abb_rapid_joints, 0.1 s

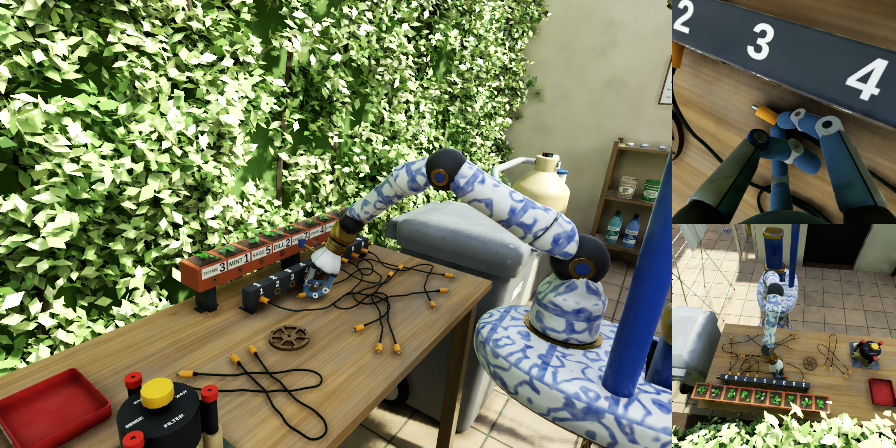R joints -16 56 -17 78 58 38 65, 697 138 13, 32 35 -88, -12 -91 -40, 14, tips 0 29 102, 6 -3 140, -9 -3 142. Torso joints 484. Base. Camera -16 976 602, 56 -76 -32, -79 -61 4
MoveAbsJ [-15.5,56.2,-17.0,78.0,58.1,37.8,64.6], vmax, fine, tool0;
g_MoveTo 14.1;
Set_thumb [0.0,28.9,102.0];
Set_index [5.6,-3.3,140.3];
Set_middle [-9.4,-2.7,142.3];
Set_torso [484.2];
Set_base [0.0,0.0,0.0];

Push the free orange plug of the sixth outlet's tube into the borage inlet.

MoveAbsJ [-15.5,56.2,-17.0,78.0,58.1,37.9,64.6], vmax, fine, tool0;
g_MoveTo 22.5;
Set_thumb [0.0,28.8,102.1];
Set_index [-17.0,-5.8,124.3];
Set_middle [9.7,-4.0,131.2];
Set_base [-0.1,0.0,0.0];
